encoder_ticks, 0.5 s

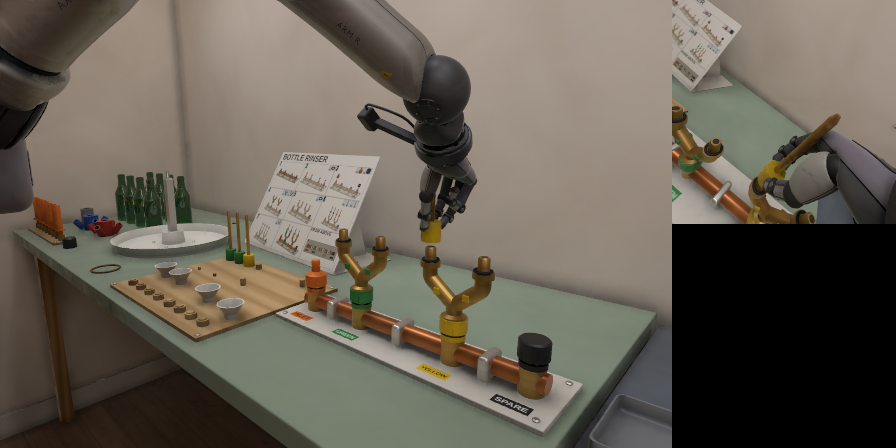R joints 147 43 -25 79 36 -40 -68, 504 -438 196, 2 30 -95, 100 0 2, 19, tips 13 23 104, 20 55 105, 5 55 105, -8 36 47. Torso joints 760. Base. Camera -16 -775 318, 69 70 -20, 71 -71 -1
3715,2532,1764,2948,2454,1591,1274,19,13,23,104,20,55,105,5,55,105,-8,36,47,760,0,0,2048

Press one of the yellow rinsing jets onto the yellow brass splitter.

3690,2553,1788,2955,2454,1631,1246,4,16,52,92,17,39,99,5,42,99,-8,36,47,760,0,0,2048
